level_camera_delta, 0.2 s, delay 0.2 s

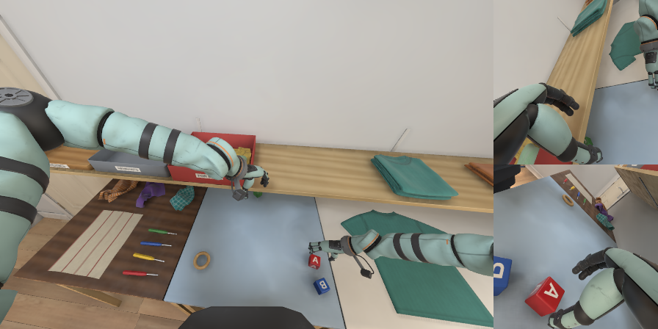R 298 709 265, -7 100 3, -93 -8 37, 62, tips 13 2 105, 18 76 106, 3 77 105. L 26 390 335, 5 100 5, -78 7 -62, 60, tips 13 -3 104, 18 -76 105, 4 -75 105. Base. Head 0 40. Camera 792, 0 65 76, 100 0 0

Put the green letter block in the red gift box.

R492527497499501497501t500500500i500500500m500500500 L500500500500500500501t500500500i500500500m500500500 B500500500 E500500
